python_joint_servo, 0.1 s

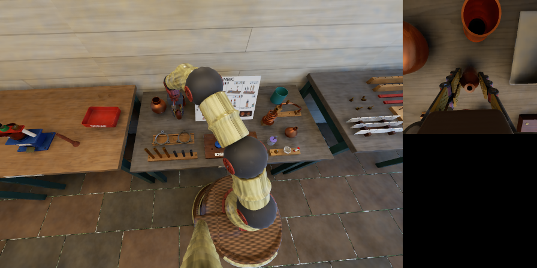R joints -26 38 25 69 0 48 26, 655 313 50, 0 1 -100, 0 -100 -1, 41. Torso joints 120. Base. Camera 43 191 872, 47 -3 -88, -6 -100 0
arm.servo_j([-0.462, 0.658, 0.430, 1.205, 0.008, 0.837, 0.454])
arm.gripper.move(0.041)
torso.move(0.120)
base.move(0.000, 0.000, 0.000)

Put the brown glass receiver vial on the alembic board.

arm.servo_j([-0.460, 0.630, 0.425, 1.219, 0.007, 0.856, 0.453])
arm.gripper.move(0.037)
